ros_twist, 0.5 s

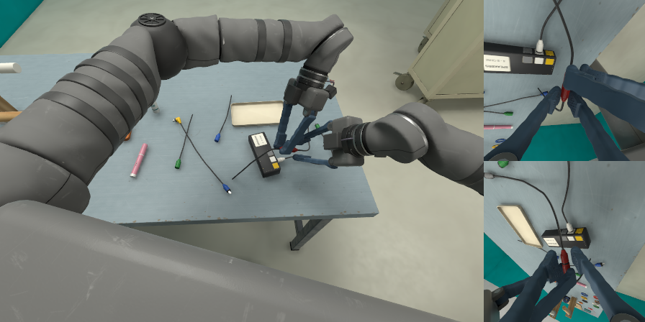R 450 -45 129, 28 57 -78, -85 -23 -47, 24. L 441 0 137, -52 15 -84, -72 -61 34, 13. Camera 87 17 612, 51 13 -85, 25 -97 0

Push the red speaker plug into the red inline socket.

right_twist: {linear: {x: 0.033, y: -0.146, z: 0.029}, angular: {x: -0.35, y: -0.09, z: 0.33}}
right_gripper: {position: 0.028}
left_twist: {linear: {x: 0.000, y: 0.000, z: 0.000}, angular: {x: 0.00, y: 0.00, z: 0.00}}
left_gripper: {position: 0.000}
